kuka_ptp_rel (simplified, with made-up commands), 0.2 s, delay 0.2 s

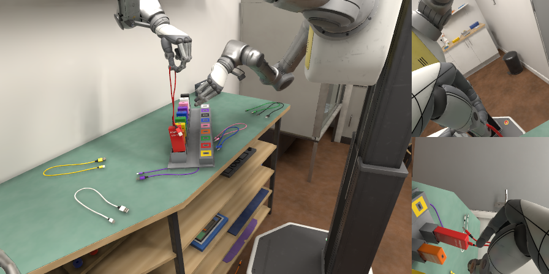R joints 22 27 -52 136 26 -63 -50, 479 40 1033, 72 27 -64, -35 94 0, 11, tips 15 31 135, 16 70 136, 7 47 80, -11 44 71. L joints 102 39 -110 80 -42 106 35, 497 130 1164, -16 15 -98, 94 -26 -20, 0, tips 19 -45 123, 20 -54 123, 7 -49 68, -11 -46 60. Torso joints 848. Base. Camera 127 865 1373, 33 -82 -48, -94 -35 -4

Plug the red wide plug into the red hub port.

R: GRIP(11.0)
L: PTP_REL {A1 0.11, A2 0.08, A3 0.06, A4 0.08, A5 0.07, A6 0.09, A7 0.06}
